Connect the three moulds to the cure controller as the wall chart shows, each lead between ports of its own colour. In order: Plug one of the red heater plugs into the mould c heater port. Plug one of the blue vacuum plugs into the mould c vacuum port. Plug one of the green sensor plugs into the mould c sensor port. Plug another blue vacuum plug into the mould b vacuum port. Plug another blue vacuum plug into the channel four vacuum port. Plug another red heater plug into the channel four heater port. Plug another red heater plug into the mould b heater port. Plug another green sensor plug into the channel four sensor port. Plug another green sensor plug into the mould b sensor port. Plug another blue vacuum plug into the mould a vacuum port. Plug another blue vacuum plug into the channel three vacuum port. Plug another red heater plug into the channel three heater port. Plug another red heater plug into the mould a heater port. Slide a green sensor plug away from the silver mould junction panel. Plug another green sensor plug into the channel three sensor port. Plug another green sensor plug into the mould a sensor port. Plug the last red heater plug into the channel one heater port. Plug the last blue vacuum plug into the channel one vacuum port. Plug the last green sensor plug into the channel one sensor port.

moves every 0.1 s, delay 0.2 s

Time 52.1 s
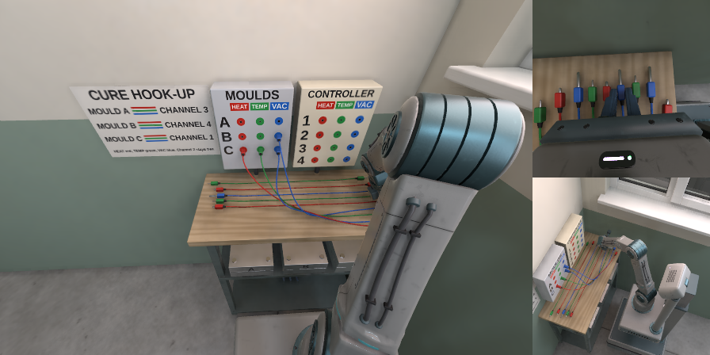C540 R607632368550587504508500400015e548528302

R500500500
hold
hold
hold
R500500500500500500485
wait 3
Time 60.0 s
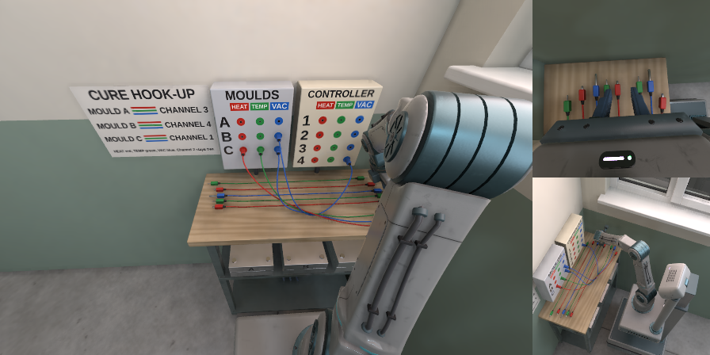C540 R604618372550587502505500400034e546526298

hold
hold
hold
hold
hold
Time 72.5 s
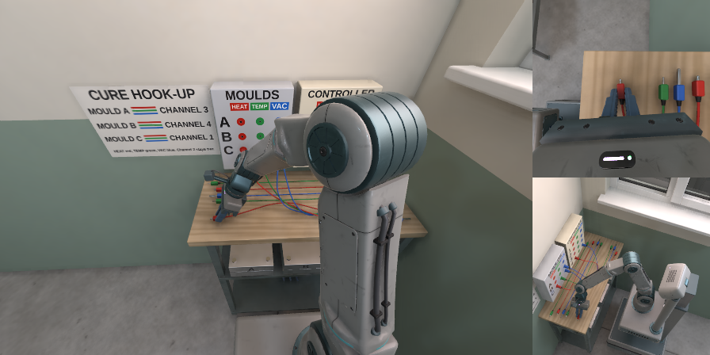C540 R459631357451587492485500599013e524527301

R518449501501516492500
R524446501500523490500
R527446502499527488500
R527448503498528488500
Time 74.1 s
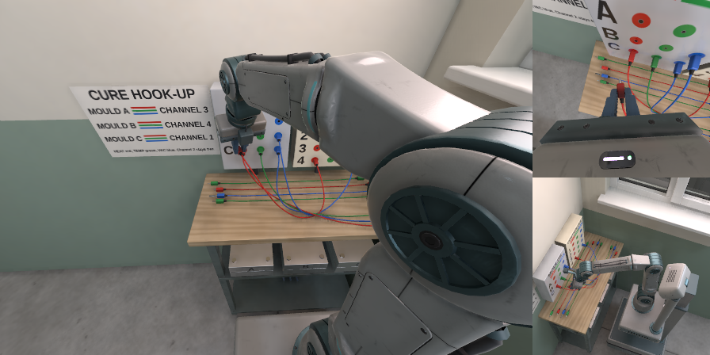C540 R480575375486590542594499533013e531521273

R499514535503515500500
R499513524501508500500
R500507512
hold
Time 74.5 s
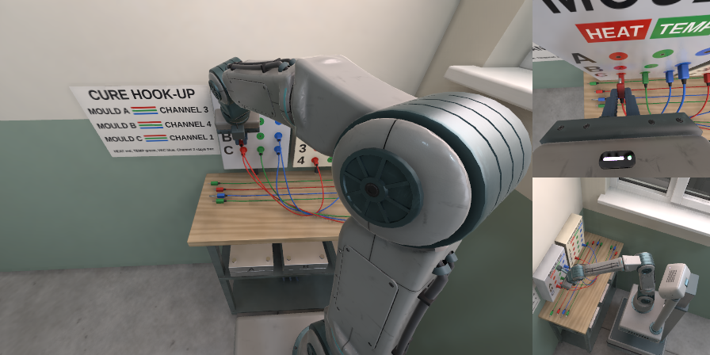C540 R480579390498587549600500505013e527523286

hold
hold
hold
hold
hold
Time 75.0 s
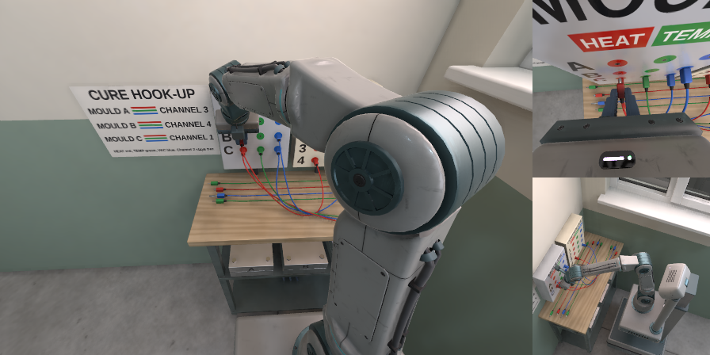C540 R480579391498587550600500505013e527523287

R498500483499493500500
R497500465497486500500
R495499448496478500500
R493502443494474499500
R492508448494470498500
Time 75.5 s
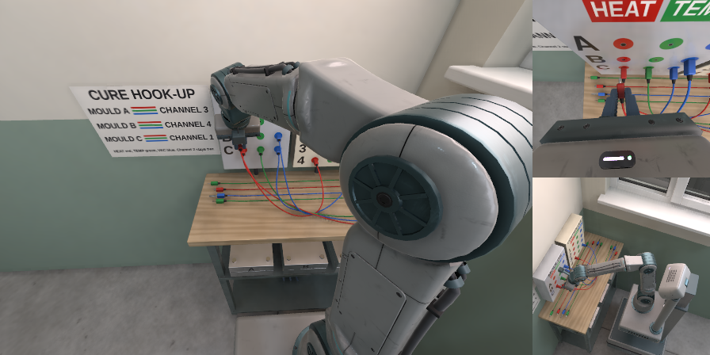C540 R478580379490588546598500522013e529522277

R491514459494469498500
R490521475495468498500
R488526486496468498500
R488529492497468498500
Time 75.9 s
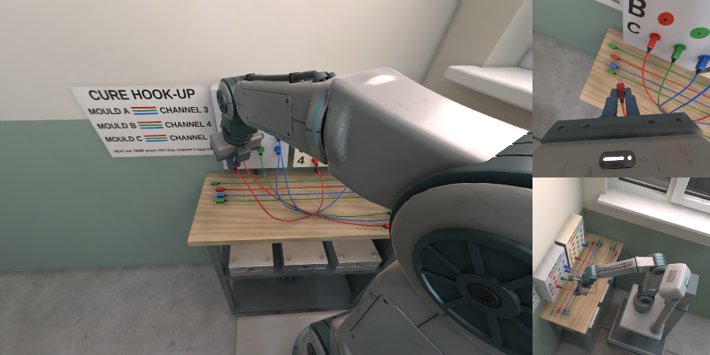C540 R475584363477591535583500555013e532521268

R488530494498468498500
R489530494498468498500
R489529494499468498500
R488529495499468498500
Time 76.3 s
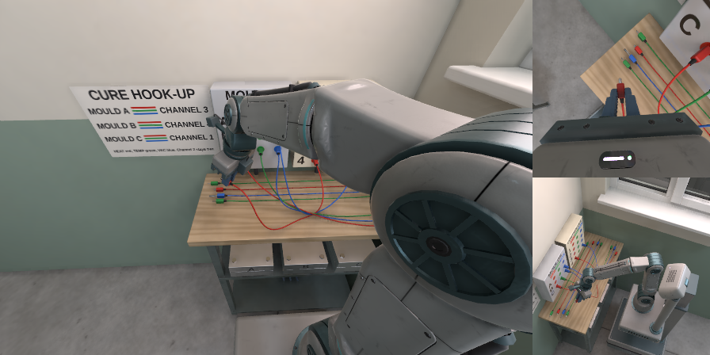C540 R470595360468593519551500586013e531521273

R488531494499469497500
R486537495499471497500
R484541496500474498500
R484540498500481499500
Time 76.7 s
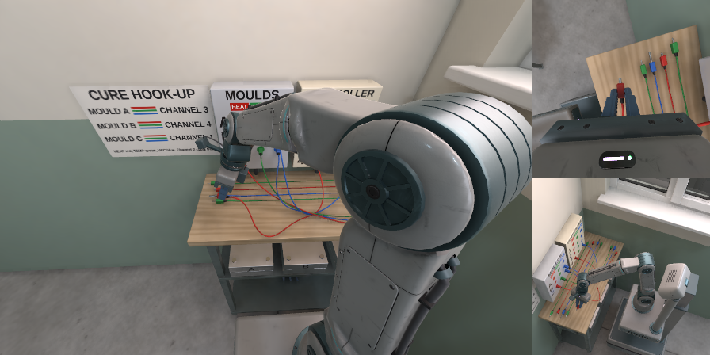C540 R466608357468595503509500600013e528522283

R487534498500488499500
R492525499
R497519499501498500500
R500514500
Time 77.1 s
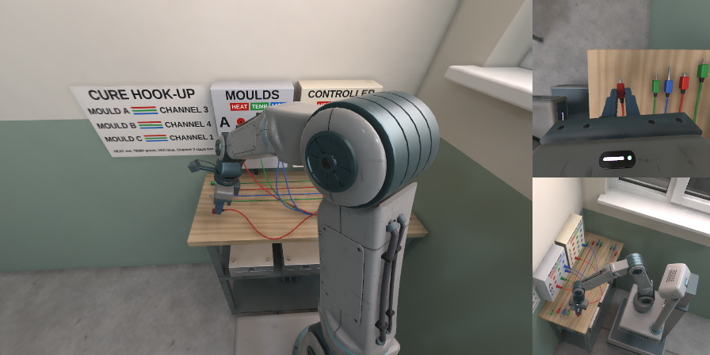C540 R460623357470595495485501599013e523526295

R501513500
R500511500
R500509500
R500505500
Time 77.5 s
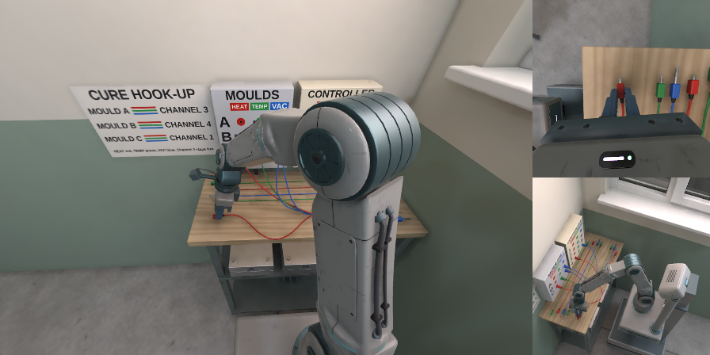C540 R459629357470595495484500599013e521527299

hold
hold
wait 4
R500500500500500499514
R500500500500500499507
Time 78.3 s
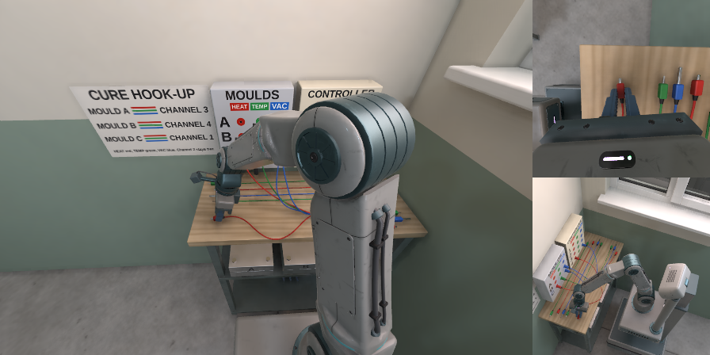C540 R459631357470595496484500599013e521527300

R500500500
hold
hold
hold
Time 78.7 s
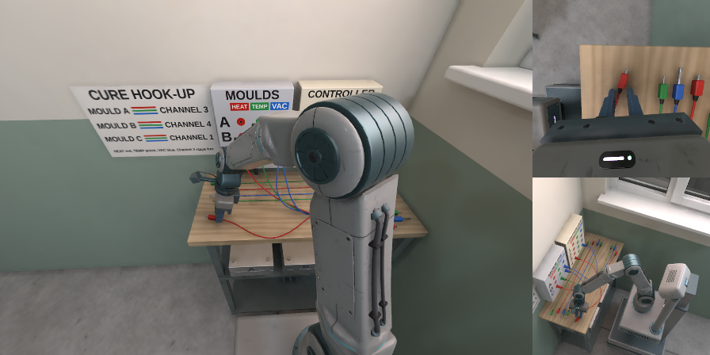C540 R459631357470595496484500599020e521527300

R499501500499500504500
R497502499498500511500
R497502499497500515500
R498501500498500515500
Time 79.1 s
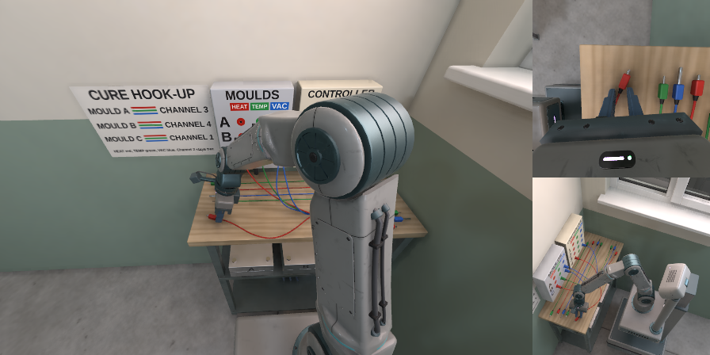C540 R459631357467594495484500599020e522527301

R499500501499500511500
hold
R500499500
hold
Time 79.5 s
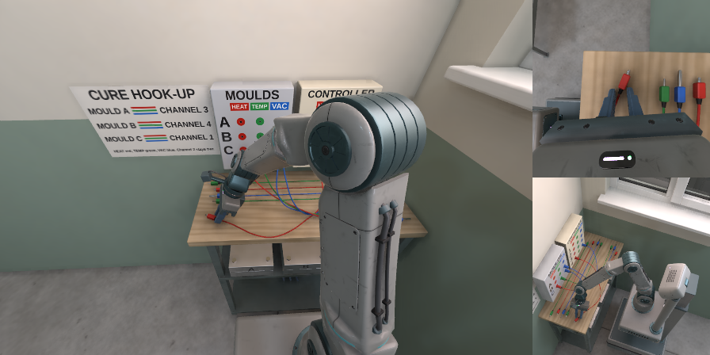C540 R458632356452587493484500599020e525528302

hold
hold
hold
hold
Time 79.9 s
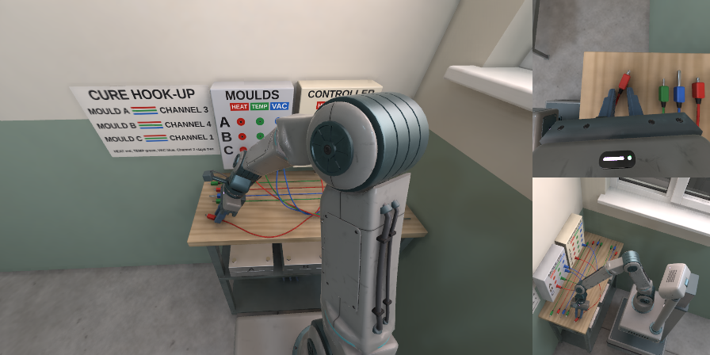C540 R458632357451587493484499599020e526528302

R500500500500500500520
hold
hold
hold
R504492500
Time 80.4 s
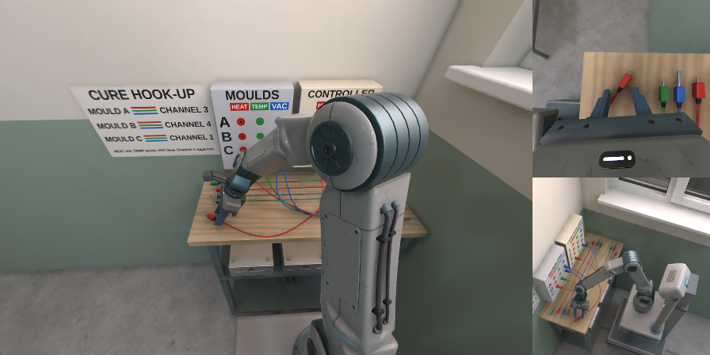C540 R458632357451587493484499599040e526528302

R511478501
R514459502
R510444503
R504434502499500500500
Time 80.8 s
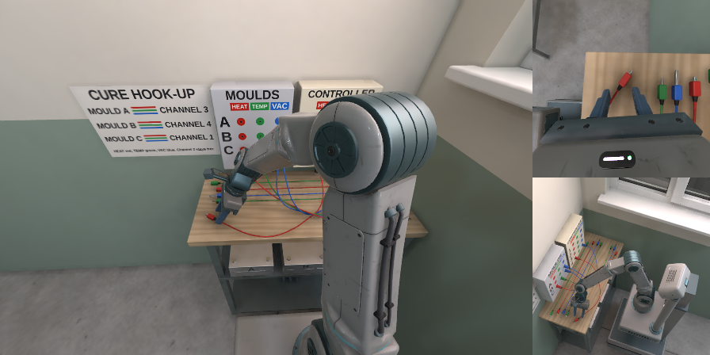C540 R461626357451587493484499599040e527525296

R501431501
R499434498
R497442495
R495474493
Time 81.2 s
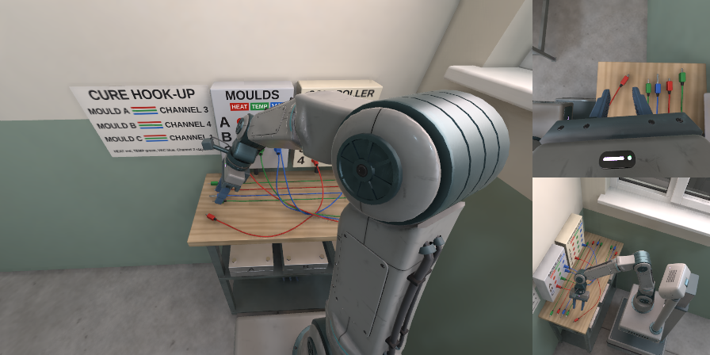C540 R463600357451587492485500599040e529523285

R496522493
R497557494
R499567496
R500559498
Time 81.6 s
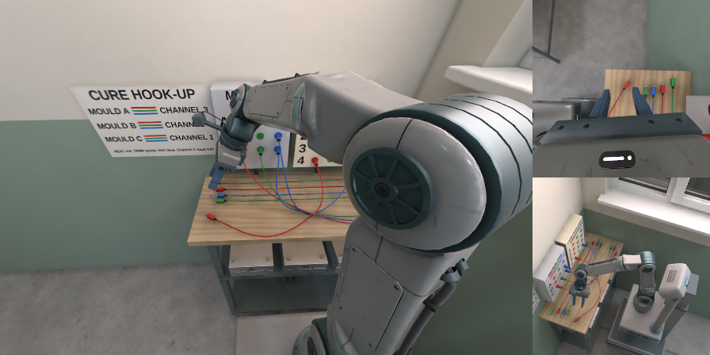C540 R461596355451587492484500599040e529523285

R500548500
R500531500
R500515500
hold
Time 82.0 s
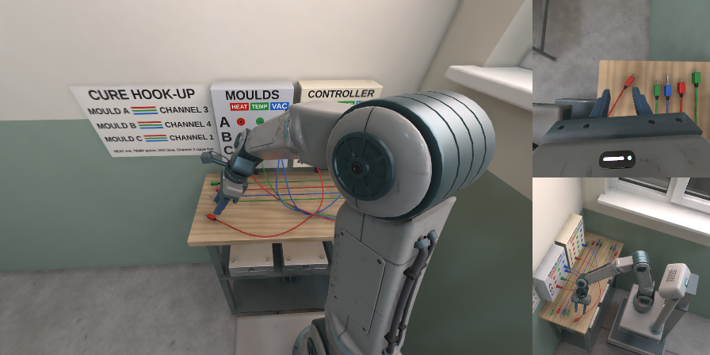C540 R461617354451587492484500599040e528524291

hold
hold
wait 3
R499499500500508500484
R497500501500517500500
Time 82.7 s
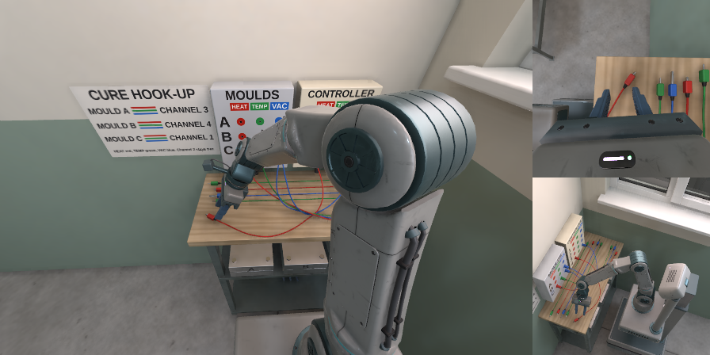C540 R461620354451587492484500599040e528525293

R495500502500525500500
R494500503500529500500
R492499503501530499500
R491499503501530499500
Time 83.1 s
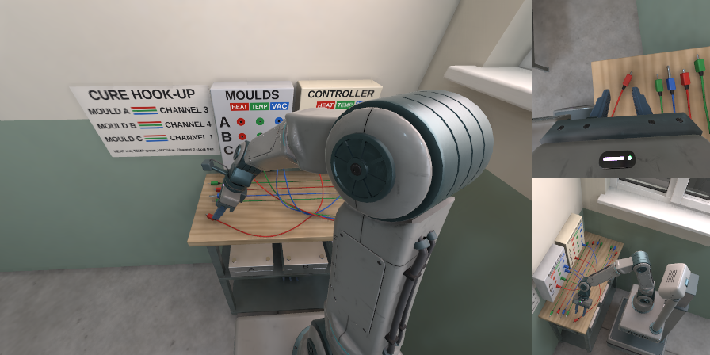C540 R460620355450587504510501600037e528523287

R491500503500525500500
R492500503500519500500
R495500502500511500500
hold
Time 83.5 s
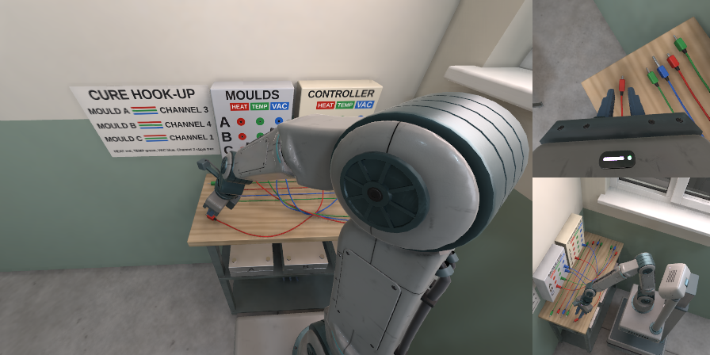C540 R456620356455587522543500590024e527522283

hold
hold
hold
hold
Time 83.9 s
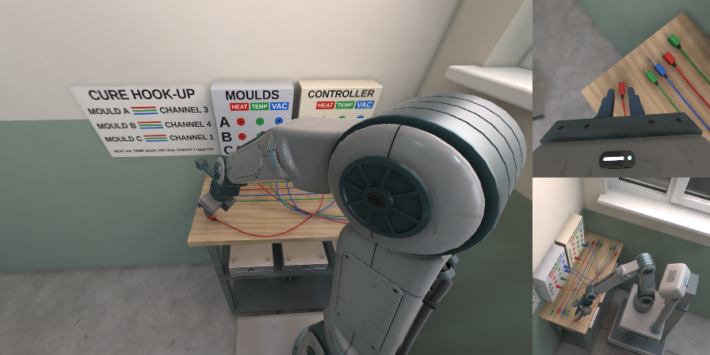C540 R455620356457587526551500586024e526522283

hold
R498512502
R495524504500499500500
R494527504
R496519502
R498512501
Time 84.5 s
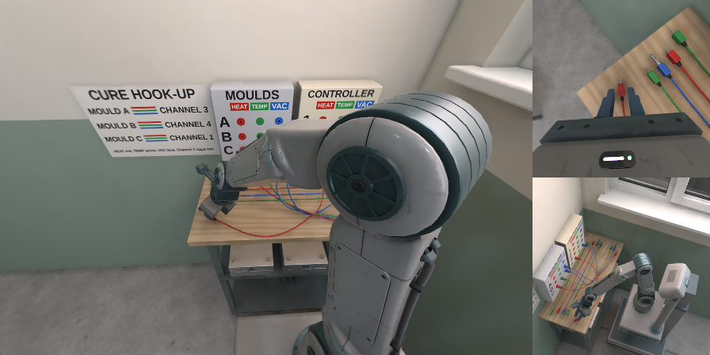C540 R454626357457587525551500586024e525523286

R499509501
R499506501
R500502500
hold
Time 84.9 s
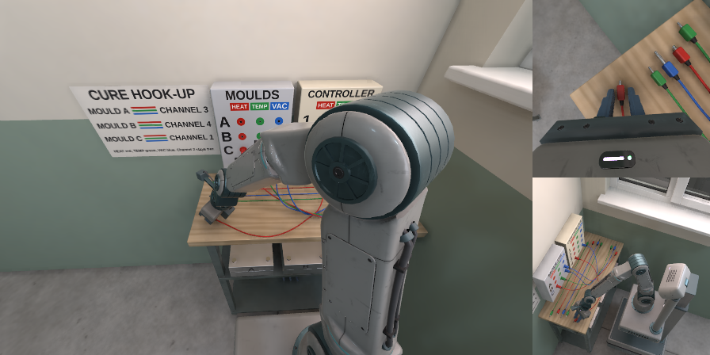C540 R453631358457587525551500586024e523525292

hold
hold
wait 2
R500500500500500500476
hold
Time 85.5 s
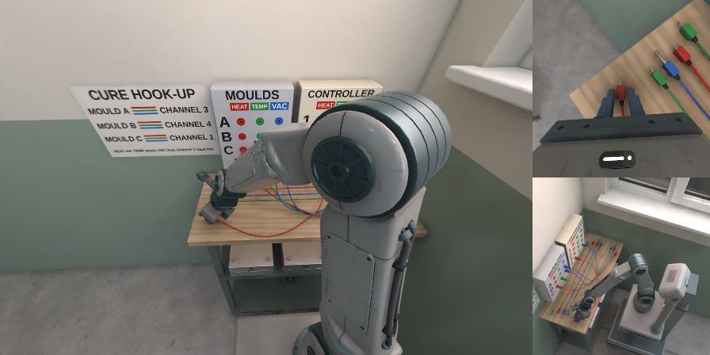C540 R453631358457587525551500586024e523525292

hold
hold
R502491500500501500500
R505475500500502500500
R512458500500507500500
